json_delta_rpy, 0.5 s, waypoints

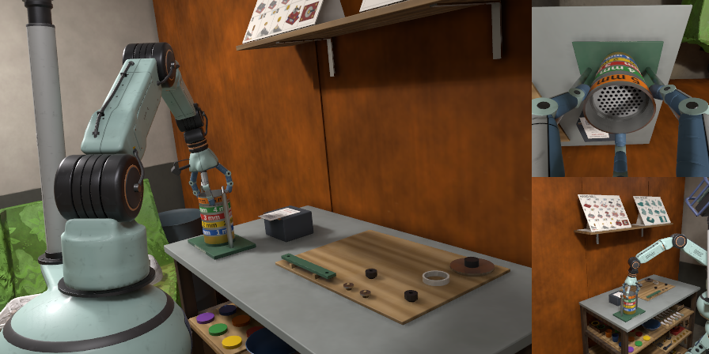R 401 504 166, 17 2 -99, 51 85 10, 90, tips 0 -54 146, 45 26 147, -46 27 146. Base. Camera -178 -878 498, 48 86 -19, 85 -50 -12

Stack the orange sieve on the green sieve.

{"arm": {"position": {"x": -0.5, "y": 0.0, "z": -5.2}, "grip": 0.70, "thumb": {"thumb_x": 0.0, "thumb_y": -6.0, "thumb_z": 0.0}, "index": {"index_x": 5.0, "index_y": 2.7, "index_z": 0.1}, "middle": {"middle_x": -5.1, "middle_y": 2.7, "middle_z": 0.1}}}
